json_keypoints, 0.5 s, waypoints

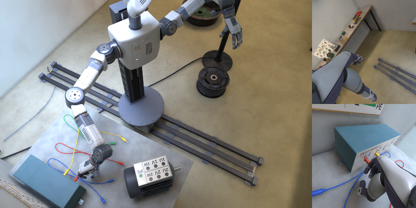R 585 -642 68, 26 -16 -95, -52 -86 0, 11, tips 17 29 107, 18 65 108, 6 44 74, -10 40 66, -22 39 60. L 429 401 387, 0 0 -100, -100 0 0, 96, tips 15 12 123, 21 -106 124, 4 -106 125, -13 -107 122, -28 -104 102. Base. Camera 1029 -493 1289, -44 29 -85, 55 83 -1
{"right": {"points": [554.2, -622.9, 182.5, 593.3, -628.9, 68.2, 577.4, -655.2, 68.3], "thumb": [17.4, 28.7, 106.6], "index": [17.6, 65.1, 108.1], "middle": [6.5, 43.8, 73.8], "ring": [-10.2, 40.0, 65.9], "little": [-21.7, 38.7, 59.6]}, "left": {"points": [429.4, 401.1, 507.4, 371.3, 401.1, 387.4, 487.3, 401.1, 387.4], "thumb": [15.0, 12.0, 123.1], "index": [21.1, -105.6, 124.2], "middle": [4.0, -106.2, 125.3], "ring": [-12.5, -106.9, 121.5], "little": [-28.1, -104.4, 102.2]}, "base": [0.0, 0.0, 0.000]}

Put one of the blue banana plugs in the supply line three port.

{"right": {"points": [570.6, -620.2, 164.8, 606.0, -602.9, 50.5, 607.6, -633.3, 50.4], "index": [17.4, 65.0, 108.2], "middle": [6.5, 43.2, 73.7], "ring": [-10.3, 40.7, 65.2], "little": [-21.5, 38.7, 59.6]}, "left": {"points": [429.3, 401.0, 507.4, 371.3, 401.0, 387.5, 487.3, 401.0, 387.4]}, "base": [-0.1, 0.0, 0.000]}
